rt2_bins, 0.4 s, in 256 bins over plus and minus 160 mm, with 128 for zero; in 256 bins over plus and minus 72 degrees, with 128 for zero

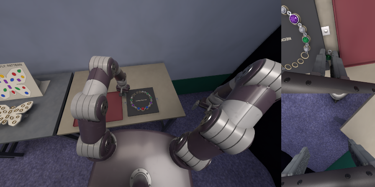R 326 -391 138, 0 0 -100, 43 91 0, 94. L 474 175 59, -1 1 -100, 15 99 1, 17. Base. Camera 13 4 790, 55 4 -83, 7 -100 0

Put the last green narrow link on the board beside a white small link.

0 128 127 128 128 128 128 0 140 83 119 128 128 109 223 128 128 128
